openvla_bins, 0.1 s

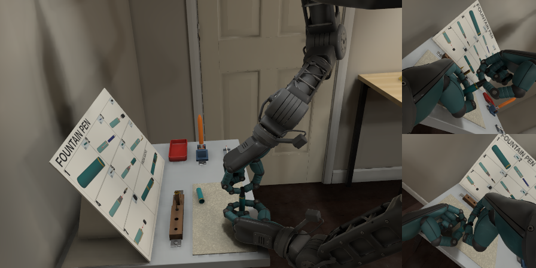R 96 140 793, 4 89 45, -98 12 -14, 1, tips 17 35 106, 19 57 108, 7 45 63, -11 43 56. L 95 166 814, -19 -43 88, 98 -14 14, 3, tips 18 -33 107, 19 -58 108, 6 -45 63, -10 -43 56. Base. Camera 559, -6 -90 -44

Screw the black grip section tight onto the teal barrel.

128 128 128 128 129 129 0 127 124 129 128 132 130 128 128 128 128 128 128 128 128 128 128 128 128 0 128 128 128 128 128 128 128 128 128 128 128 128 128 128 128
